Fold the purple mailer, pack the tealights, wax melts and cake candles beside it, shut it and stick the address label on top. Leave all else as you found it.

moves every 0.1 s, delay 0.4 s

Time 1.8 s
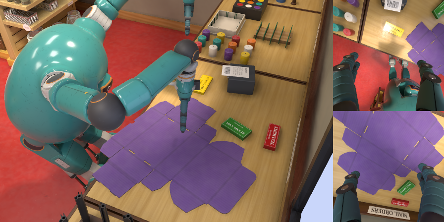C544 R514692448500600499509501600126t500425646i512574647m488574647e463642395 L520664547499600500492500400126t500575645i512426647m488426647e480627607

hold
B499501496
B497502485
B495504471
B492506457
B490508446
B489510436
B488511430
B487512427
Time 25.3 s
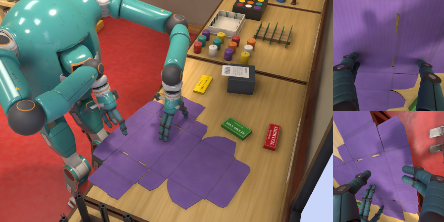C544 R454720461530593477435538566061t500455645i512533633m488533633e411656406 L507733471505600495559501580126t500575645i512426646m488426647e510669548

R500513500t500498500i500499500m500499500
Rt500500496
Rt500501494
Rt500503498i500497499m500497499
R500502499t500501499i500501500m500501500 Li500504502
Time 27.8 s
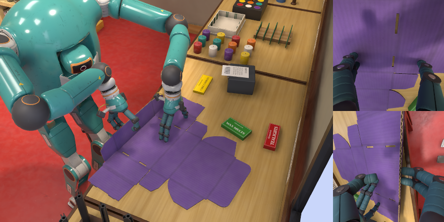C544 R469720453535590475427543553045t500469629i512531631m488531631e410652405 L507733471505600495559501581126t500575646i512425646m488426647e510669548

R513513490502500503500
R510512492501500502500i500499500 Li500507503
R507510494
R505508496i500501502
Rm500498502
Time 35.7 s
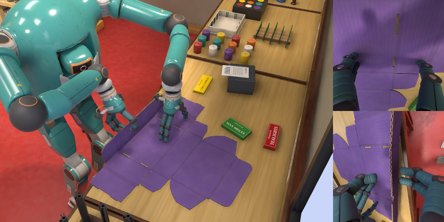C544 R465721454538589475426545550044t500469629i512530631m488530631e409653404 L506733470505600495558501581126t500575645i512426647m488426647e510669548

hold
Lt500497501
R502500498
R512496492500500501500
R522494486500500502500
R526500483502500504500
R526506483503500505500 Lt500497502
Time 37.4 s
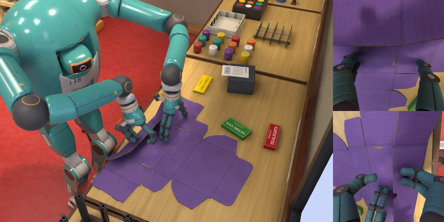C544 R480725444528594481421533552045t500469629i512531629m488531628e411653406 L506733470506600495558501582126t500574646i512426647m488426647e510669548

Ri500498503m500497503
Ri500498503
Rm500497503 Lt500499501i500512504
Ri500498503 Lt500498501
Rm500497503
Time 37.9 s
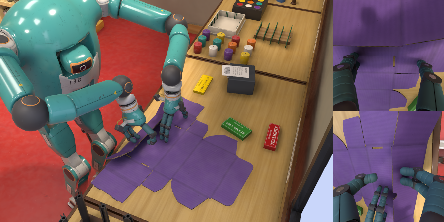C544 R480725444527594482421533552045t500469629i512530630m488531629e411653405 L506733470505600495558501582126t500574645i512426647m488426647e510669548

hold
Lt500498501
Ri500499502
hold
Li500511504
hold
hold
Rm500497502 Lt500498501
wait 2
Ri500500502
hold
Lt500499500
hold
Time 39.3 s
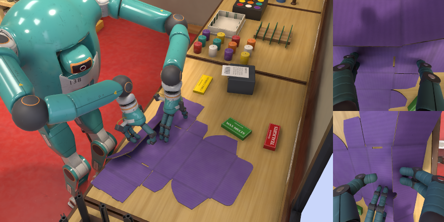C544 R480725444527595482421533552044t500469629i512530631m488530631e411653405 L506733470506600495558501582126t500574646i512426647m488426647e510669548

Ri500500501
Li500511503
Rm500497501
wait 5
Li500510504
hold
Lt500498501
hold
hold
Rm500496502
Ri500500502
hold
hold
hold
hold
R500499500498500497500
R495492504497499495500
R489489508496500495500
R483489510496501495500i500500499m500497500
R480492512497500495500 Lt500499500
R479497513498500496500m500499499
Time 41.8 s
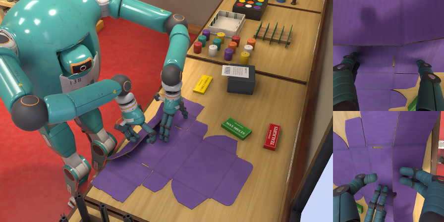C544 R479723445530593481422536551044t500469629i512530632m488529632e410652405 L507733470505600495558501581126t500574646i512426647m488426647e510669548

R479502513498500497500i500500499m500501499
R480505512m500502499
R488505507m500503499 Lt500499501
R496503502500500500500
Lt500498501
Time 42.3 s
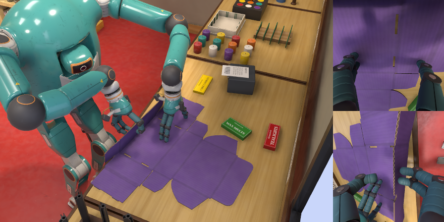C544 R468720452538589475425545549042t500469629i512530631m488527631e409652404 L507733470505600495558501581126t500574646i512426647m488426647e510669548

hold
R499500501501502500500t500497501i500503502m500504502
R493496503506508501500t500494507i500512513m500512513
R485493505511514502500t500484515i500514514m500514514 Lt500499500
R481491505513518503500t500486514i500510511m500510511e490496494
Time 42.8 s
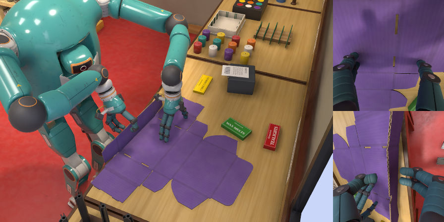C544 R465721454538589475425546548044t500469629i512530631m488530631e409653404 L507733470505600495558501581126t500574646i512426647m488426647e510669548

R481491505513519503500i500506505m500506505
R482490505513519503500i500504503m500505503
R481491505513518503500t500498500
R483492504513518503500m500502501 Lt500498501
R485494503513518503500
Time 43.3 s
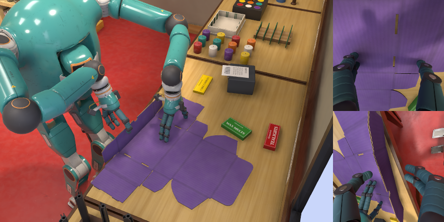C544 R457717457530594483440532573075t500453645i512545645m488545645e405652401 L507733470505600495558501581126t500574646i512426647m488426647e510669548

R487495501513519502500
R489497498513519502500
R492499496513518503500
R496501494512518503500 Lt500498501
R499503491512519502500
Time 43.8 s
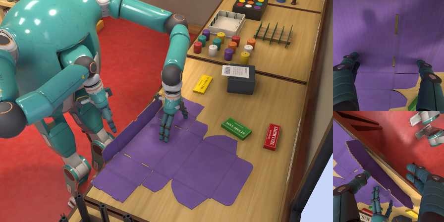C544 R448713460523597498469509595080t500451645i512548647m488548647e395652397 L507733470505600495558501581126t500574646i512426647m488426647e510669548

R501505489513519502500
R503506488513518502500
R504507486512518502500
R505508486512519502500
R505508486513519502500
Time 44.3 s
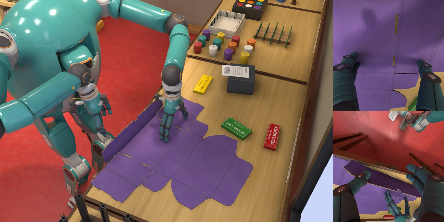C544 R446713456521597515505484599080t500451645i512548647m488548647e382654393 L507733470505600495558501581126t500574646i512426647m488426647e510669548

R505508486513519502500
R506507485511517502500
R510504483507511501500
R514500482 Li500510503
R518499483
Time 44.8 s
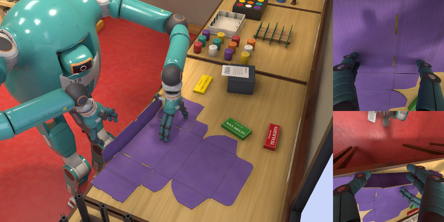C544 R448717449526592529539462584080t500451645i512548647m488548647e370657392 L507733470505600495558501581126t500574646i512426647m488426647e510669548

R520499487e513499501
R513500493
hold
hold
Rt500500501
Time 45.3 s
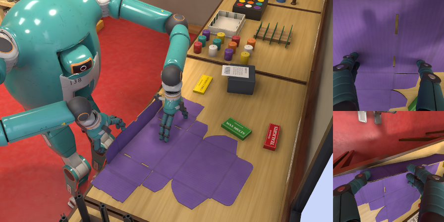C544 R456717440528590533547457577080t500451645i512548647m488548647e371658392 L507733470505600495558501581126t500574646i512426646m488426647e510669548

Li500510504
R507500499
R517499498
R524499500
R525499504
R525499509t500503500
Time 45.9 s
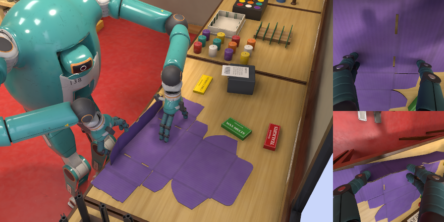C544 R457717439529590532547457577080t500451646i512548647m488548647e372658392 L507733470505600495558501581126t500574646i512426646m488426647e510669548

R522499514 Lt500499500
R518500518
R513500520t500503499
R509500522t500503499 Lt500499501
R504501524t500503499
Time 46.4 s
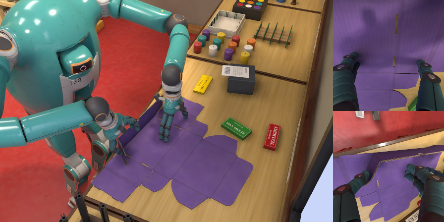C544 R469716442528590533547457577082t500449646i512548647m488548647e385661394 L507733470505600495558501581126t500574646i512426647m488426647e510669548

R499502524 Lt500498501
R494502522t500502500
R491502519e504499501
R489502516500500500500 Lt500499500
R490501511
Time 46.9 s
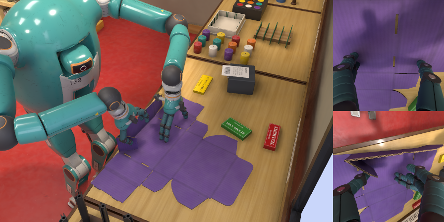C544 R474716454528590532547457577080t500451645i512548647m488548647e393663397 L507733470505600495558501581126t500574646i512426647m488426647e510669548

R494501505t500500501
R502501498 Li500510503
R510500490
R513499482
R512499477t500499500 Lt500498501
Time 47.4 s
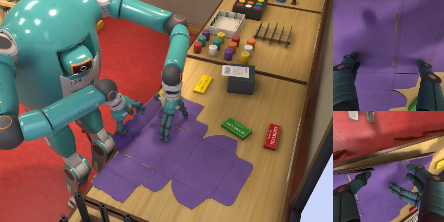C544 R469717463529590532546458578079t500452645i512548647m488548647e394663397 L507733470505600495558501581126t500574646i512426647m488426647e510669548

R507499474
R502499473
R497500475
R492500478
R488500481
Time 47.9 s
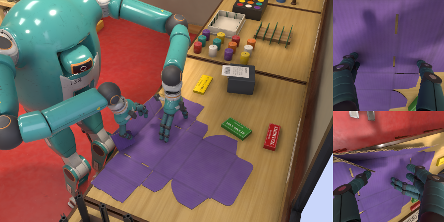C544 R474717454528590532547458578079t500452646i512548647m488548647e393662397 L507733470505600495558501581126t500574646i512426646m488426647e510669548

R486501484 Li500510504
R488501490
R494501496
Lt500498501
hold
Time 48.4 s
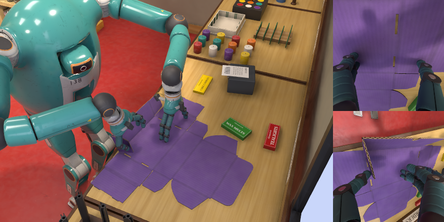C544 R470716442529590532547458578080t500451646i512548647m488548647e383661394 L507733470505600495558501581126t500574646i512426646m488426647e510669548

hold
hold
R501500499 Lt500498501
hold
hold
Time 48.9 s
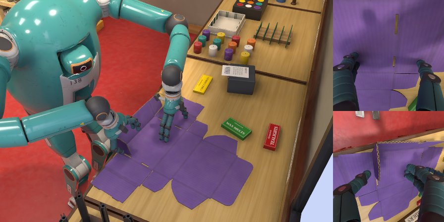C544 R467716440529590532547458578080t500451646i512548647m488548647e381660393 L507733470505600495558501581126t500573646i512426647m488426647e510669548

hold
R508502483498501503500t500507495i500492494m500492495
R515505466496501505500t500511490i500489490m500488491 Lt500499500
R517507461495501505500t500511489i500487486m500487487e515496504
R517509463495501505500t500511489i500491491m500490490e516496505
R518510467496501504500t500508497i500498501m500499501
R519513470497501504500t500497502i500499496m500499496 Li500510503
R519515473497500504500t500500499i500497496m500497496 Lt500499500
R520516475498500504500t500498497i500498495m500497494
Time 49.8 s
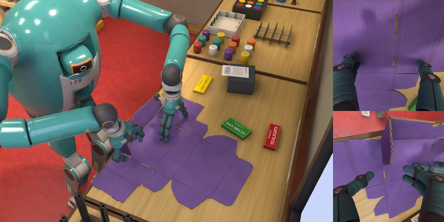C544 R473718426523594526550465579055t500463636i512534636m488535637e387659395 L507733470505600495558501581126t500574646i512426647m488426647e510669548

R520517476498500504500t500503495i500498499m500498498
R518516478498500503500t500503498i500498499m500499499 Lt500499501
R511510486t500507497i500494498m500495498
R504504495499501501500t500499501i500499500m500499500 Lt500498501
R501501499t500505498i500497499m500497499 Lt500498501
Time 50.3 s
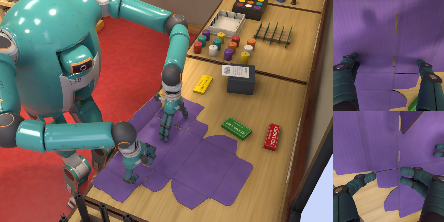C544 R482726411516596522553473580047t500466632i512531631m488530631e401663401 L507733470505600495558501581126t500574645i512426646m488426647e510669548

Rt500498500i500503501m500502501 Li500510504
R501501499
R501506499
R501511499500500499500
R501514499m500501500
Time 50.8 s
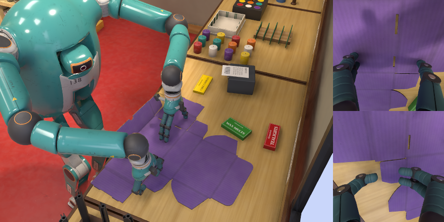C544 R486730406513597520555476580040t500471630i512527630m488528630e405664403 L507733470505600495558501581126t500574646i512426646m488426647e510669548

R501513500
R504508504 Lt500499500
R507505509
R507505511500499500500
R505504509t500501501
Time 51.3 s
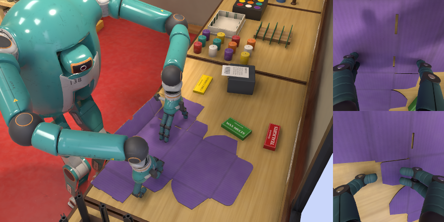C544 R486734405514597520554475580044t500469630i512530631m488530631e405667404 L507733470505600495558501581126t500574646i512426647m488426647e510669548

R503503506
R503502505
R503497505504500498500t500503501 Li500510503
R503493505506500496500 Lt500498501
R503490505507499496500t500505500
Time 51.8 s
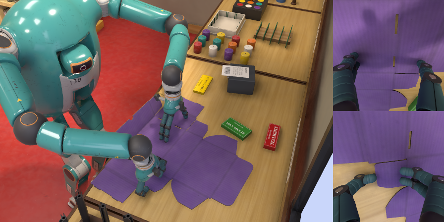C544 R488734408513597519554477581046t500467629i512530631m488530631e407667405 L507733470505600495558501581126t500574646i512426647m488426647e510669548

R503489505507499496500t500507499e495496496
R503492505t500508498
R503497505t500509497
Rt500510497 Lt500497501
Rt500510497
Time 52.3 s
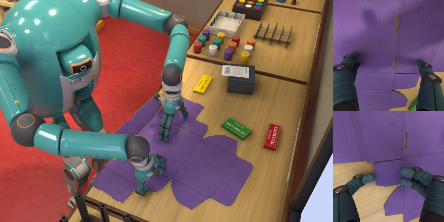C544 R489731409517595526553469579049t500464631i512530631m488530631e405666404 L506733470505600495558501581126t500574646i512427647m488426647e510669548

Li500508503
Rt500509497
Rt500509497 Li500507503
Rt500509497
Rt500509498
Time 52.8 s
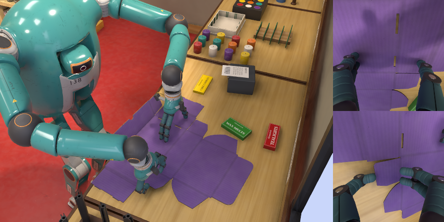C544 R489730409519594527552467579046t500467630i512530631m488530631e405666403 L506733471505600495559501581126t500574646i512427647m488426647e510669548

R504497507504500498500 Lt500497501
R505492508507500496500 Li500506502
R505490509508500495500
R505490510508500495500 Li500505502
R506490511509499495500t500506500 Lt500498501
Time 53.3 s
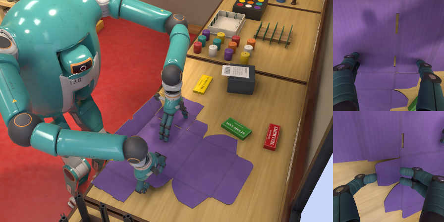C544 R489730409519594527552467578044t500469629i512530631m488530631e404666403 L507733471505600495559501581126t500573646i512427647m488426647e510669548

R506492511509499495500 Li500504502
R506494511507500496500t500502503
R507495512t500499504 Lt500498501i500504502
R510497516501500500500t500497505
R513500521498499502500t500495505 Lt500498501i500503501
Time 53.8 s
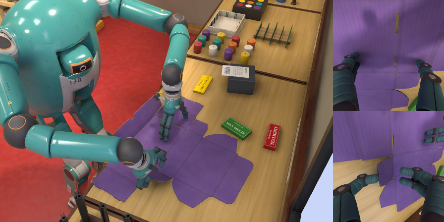C544 R491723411527588539549452573038t500475626i512530631m488530631e401667402 L507733471505600495559501581126t500573646i512428647m488426647e510669548

R515505524496499503500t500492506
R516510525494500505500t500490507
R516512523492500505500t500490505 Li500503501
R516507521491500505500t500494502 Lt500499500
R513512520490500506500 Li500502501
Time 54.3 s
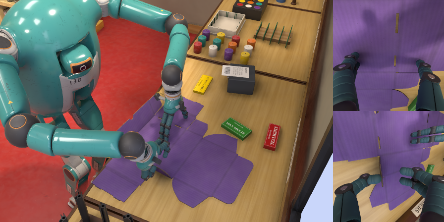C544 R495718418528587541548451572034t500479625i512530631m488530631e406666404 L507732471505600495559501581126t500572647i512427647m488426647e510669548

R512516518490500506500e525495521
R510519514491500506500t500500499e522498521
R508520511492500505500t500501498e520502520 Li500502501
R505519507494500504500t500502498
R504515504496500503500t500503498
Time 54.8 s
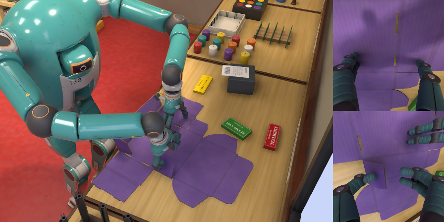C544 R503725430518595526553468579048t500465632i512530631m488530631e419664413 L507733471505600495559501581126t500572646i512427647m488426647e510669548

R501502499499500500500 Li500501501
R498491496504500498500t500502500
R494482490508500496500t500502500
R491479486509500494500
R489483482509500494500 Lt500500501i500501500
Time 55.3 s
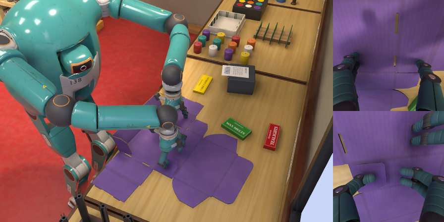C544 R506733434510598514555482582046t500467629i512530631m488530631e426665420 L507732471505600495559501581126t500572646i512427647m488426647e510669548

R488487480509500495500
R488493480507500496500
R489497480505500497500 Lt500500499
R489501481
R490504483502500500500 Lt500501499i500499500
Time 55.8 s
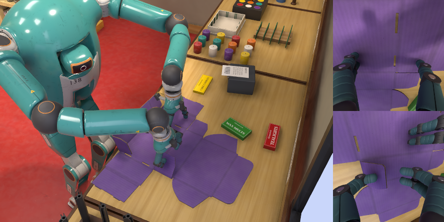C544 R501723428519594527552466578044t500469629i512530631m488530631e414664409 L507733471505600495559501581126t500572647i512427647m488426647e510669548

R493504489e494499495 Lt500502499
hold
hold
R501501499 Lt500501500
hold
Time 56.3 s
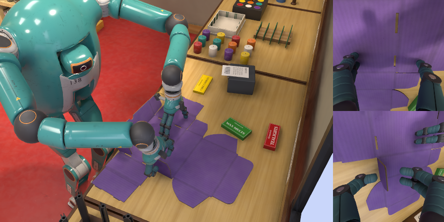C544 R495723418523591534551459576044t500469629i512530631m488530631e407665404 L507733471505600495559501581126t500573646i512427647m488426647e510669548

Rt500496504i500504504m500504504
Rt500489511i500516512m500515512
Rt500469517i500531516m500531516 Lt500499500
Rt500463513i500533512m500533512 Lt500499500
Rt500472506i500528505m500528505 Lt500501500i500499500
Rt500484499i500515500m500515500 Lt500501500
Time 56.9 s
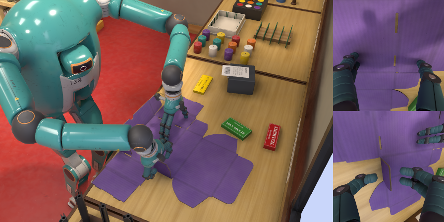C544 R495723418523591534551459576048t500467631i512532633m488532633e407665404 L507733471505600495559501581126t500574646i512426647m488426647e510669548

Rt500493498i500507499m500507499 Lt500500501
Rt500496499
R500501500499500500500 Lt500500499
R492498505494499501500 Lt500500499
R481493510487500503500 Lt500501499
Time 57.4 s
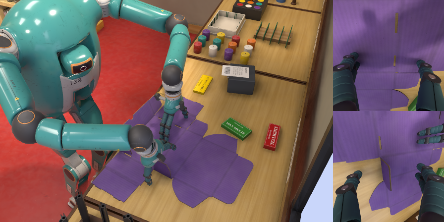C544 R495723418523591534551459576126t500428646i512573647m488572647e407665404 L507733471505600495559501581126t500574646i512426647m488426647e510669548

R476491512483500505500
R476492513482500506500
R481498511484500506500
R487506509488500506500
R494515507491500506500 L498502500
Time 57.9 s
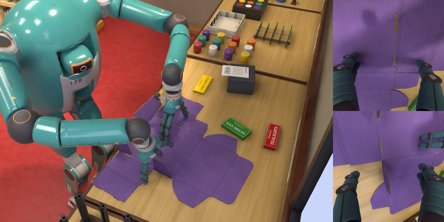C544 R489721421520596521552471580126t500425646i512574646m488573646e403659401 L507733471505600495559501581126t500574646i512426647m488426647e510669548

R499521505494500506500 L498493500
R500521503496500504500 L499480500e502485496
R500517502498500503500 L500469500e503479498
R499514501 L500465500t500501500i500501500
R500513500 L500466500
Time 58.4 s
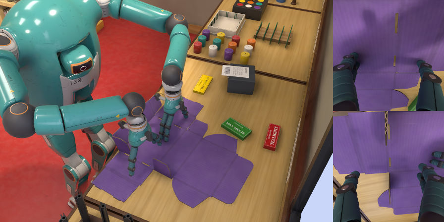C544 R482724426509600498554497584126t500425646i512574646m488574646e407657403 L506732471505600496559500581126t500574646i512425647m488426647e510668548

R500513500e501503502 L501477500
R500512501 L500492500
R499512501
Ri500499501
hold
